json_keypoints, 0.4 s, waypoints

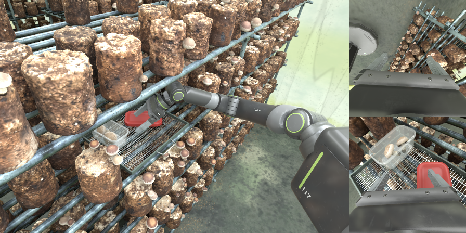R 626 -503 1225, 75 8 -65, 5 -100 -6, 110. L 638 246 1095, 15 -41 -90, 89 -35 30, 110. Camera 618 259 1850, -15 -77 -61, -99 14 7
{"right": {"points": [535.3, -512.1, 1303.0, 622.4, -438.1, 1228.7, 628.7, -567.3, 1220.3]}, "left": {"points": [620.8, 295.4, 1203.3, 696.1, 223.8, 1114.8, 580.8, 269.0, 1075.5]}}

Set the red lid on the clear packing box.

{"right": {"points": [505.7, -547.1, 1303.9, 607.1, -498.2, 1226.8, 585.7, -626.1, 1226.6]}, "left": {"points": [620.4, 295.0, 1203.4, 695.8, 223.4, 1115.1, 580.5, 268.6, 1075.6]}}
